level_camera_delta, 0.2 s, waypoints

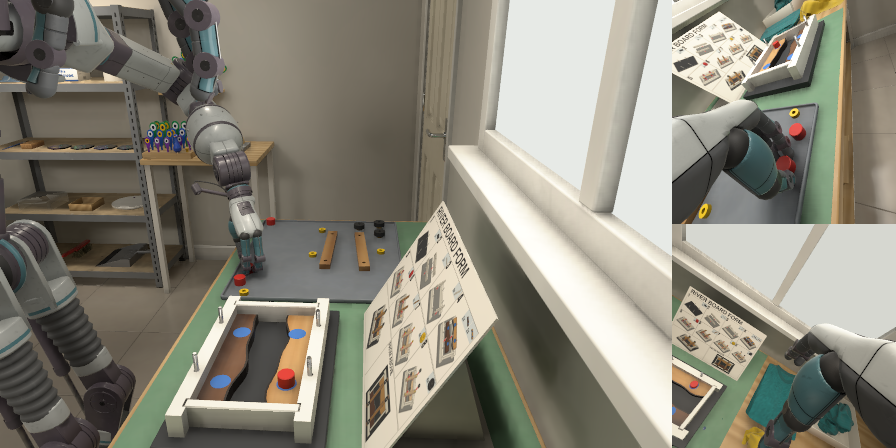R -181 29 421, 0 100 0, 100 0 -5, 119, tips 21 -14 152, 30 130 154, 6 130 155. L -230 533 1097, 0 100 0, -53 0 85, 18, tips 21 -38 153, 34 -76 155, 8 -76 155. Base. Camera 561, 0 36 93, 100 1 0

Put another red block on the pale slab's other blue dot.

Rt500500500 L500496499500500500485t501486496i498508498m500507497 B500500500
